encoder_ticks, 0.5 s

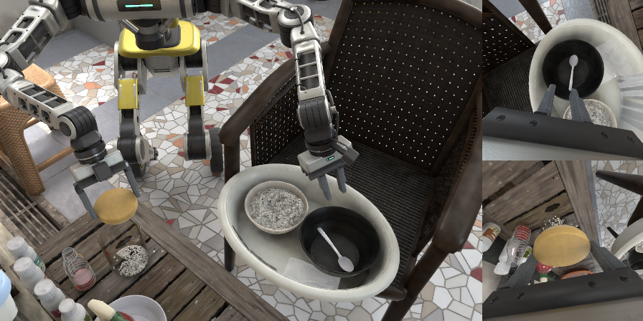R joints 75 25 -84 79 -113 63 25, 582 -59 590, 37 23 -90, -53 85 0, 99. L joints 93 42 -109 49 83 -68 -153, 618 460 627, 23 30 -92, 29 -93 -23, 28. Torso joints 112. Camera 1178 199 1311, -70 5 -71, 8 100 0
2906,2330,1089,2947,758,2764,2327,99,3106,2521,808,2602,2988,1276,305,28,112

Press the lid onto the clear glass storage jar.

2914,2226,1107,2724,811,2739,2193,89,3106,2521,808,2603,2988,1276,305,28,112
